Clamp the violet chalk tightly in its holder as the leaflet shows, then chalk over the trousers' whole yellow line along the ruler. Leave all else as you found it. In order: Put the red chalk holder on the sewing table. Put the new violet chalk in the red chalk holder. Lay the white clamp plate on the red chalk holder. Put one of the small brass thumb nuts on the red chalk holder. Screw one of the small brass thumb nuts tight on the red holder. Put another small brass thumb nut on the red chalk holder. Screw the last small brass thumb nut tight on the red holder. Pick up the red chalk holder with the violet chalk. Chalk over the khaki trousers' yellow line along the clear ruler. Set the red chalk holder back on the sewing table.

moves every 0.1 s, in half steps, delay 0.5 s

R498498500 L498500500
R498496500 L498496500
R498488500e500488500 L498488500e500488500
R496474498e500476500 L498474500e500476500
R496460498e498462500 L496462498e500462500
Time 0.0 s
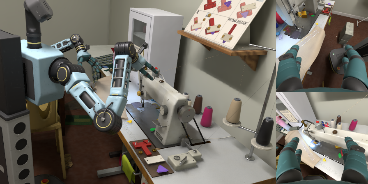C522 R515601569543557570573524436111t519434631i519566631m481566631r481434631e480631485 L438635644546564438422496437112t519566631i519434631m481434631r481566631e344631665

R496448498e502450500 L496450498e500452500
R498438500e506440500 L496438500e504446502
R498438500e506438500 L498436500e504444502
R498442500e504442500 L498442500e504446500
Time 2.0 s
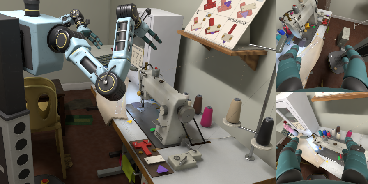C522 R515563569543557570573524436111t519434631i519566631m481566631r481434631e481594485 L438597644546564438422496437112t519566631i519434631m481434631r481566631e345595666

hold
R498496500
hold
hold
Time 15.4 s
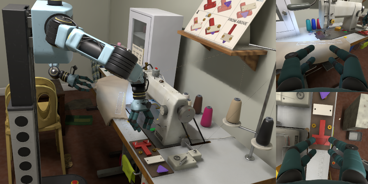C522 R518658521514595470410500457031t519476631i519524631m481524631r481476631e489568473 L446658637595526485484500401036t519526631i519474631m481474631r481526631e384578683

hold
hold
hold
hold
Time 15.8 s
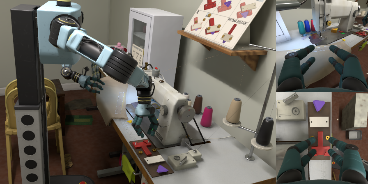C522 R521658514512595470407500463031t519476631i519524631m481524631r481476631e488568469 L456658635594526478477500403036t519526631i519474631m481474631r481526631e395578684

hold
hold
hold
hold
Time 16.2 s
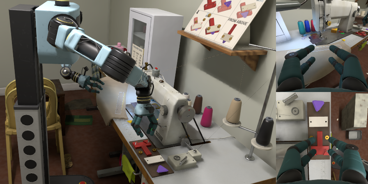C522 R520658514512595470407500463031t519476631i519524631m481524631r481476631e488568469 L456658635594526478478500403036t519526631i519474631m481474631r481526631e394578684

R492518493
R489538487
R489558483
R495568486500498500500
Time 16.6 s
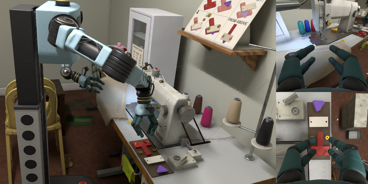C522 R520658514512595470407500463031t519476631i519524631m481524631r481476631e488568469 L456658635594526478477500403036t519526631i519474631m481474631r481526631e394578685

R510564495
R524554506
R524542508
R514534505
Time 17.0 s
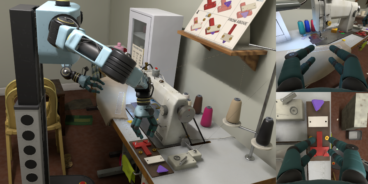C522 R519662513512595469407500463031t519476631i519524631m481524631r481476631e488571469 L456658635594526478477500403036t519526631i519474631m481474631r481526631e394578685

R504522502
R500510500
hold
hold
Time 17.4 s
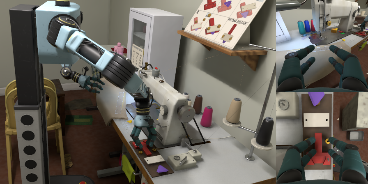C522 R522673512512594469407499462031t519476631i519524631m481524631r481476631e489576474 L456658635594526478478500403036t519526631i519474631m481474631r481526631e394578685

Rr500499500
hold
Rt500505500i500495500m500495500r500504500
hold
